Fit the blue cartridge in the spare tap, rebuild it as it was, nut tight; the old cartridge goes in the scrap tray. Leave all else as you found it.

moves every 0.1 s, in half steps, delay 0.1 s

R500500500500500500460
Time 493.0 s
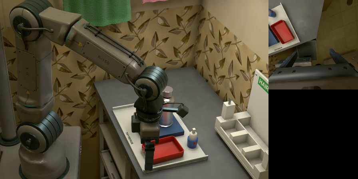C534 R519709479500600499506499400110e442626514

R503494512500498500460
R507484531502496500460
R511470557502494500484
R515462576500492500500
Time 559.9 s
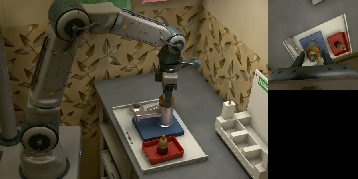C534 R539720558500600500513500401058e464630522

R500500500500378500500
R500500498500378500500
R500500500500378500500
R500500500502380502500
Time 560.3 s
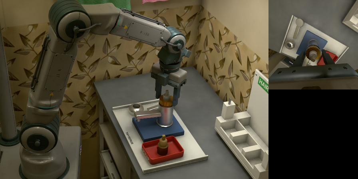C534 R539720557500600500586499449058e465630521

R500500500502380502500
R500498500502378500500
R500498500500378498500
R500500500500378498500
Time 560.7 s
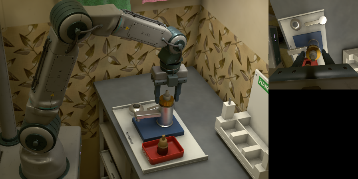C534 R539720558500600500594500535058e466631519

R500500500502378500500
R500500500502398500460
R500500500500444500460
R500500500500482500460
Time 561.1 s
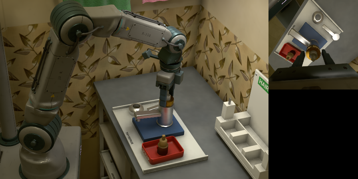C534 R539720558500600500536500593056e467631517

R498500500500498500490
R498500500500518500490
R500500500500564500490
R500500500498604500500
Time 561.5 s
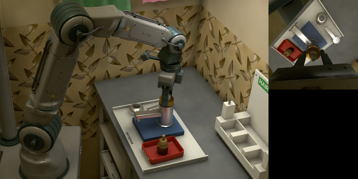C534 R539720558500600500533500595048e467631517

R500500500498620500500
R500500500498622500500
R500500500498622502500
R500500500498622502500
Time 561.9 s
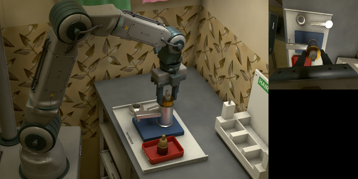C534 R539720558501600500586499551048e466631519

R500500500498622502500
R500500500498622502500
R500500500498622502500
R500500500500622502500
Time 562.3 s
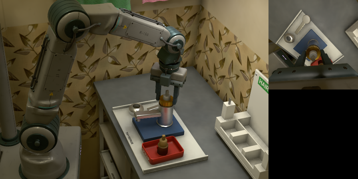C534 R538720558501600500589499454048e465630521

R500500500500622502500
R502500500500622502500
R502500500500622502500
R502500500500622500500
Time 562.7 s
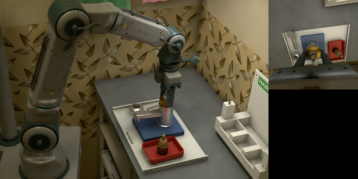C534 R538720558500600500519500402048e464630523

R502500500500622500500
R502500500500622500500
R502500500500622500500
R502500500498622500500
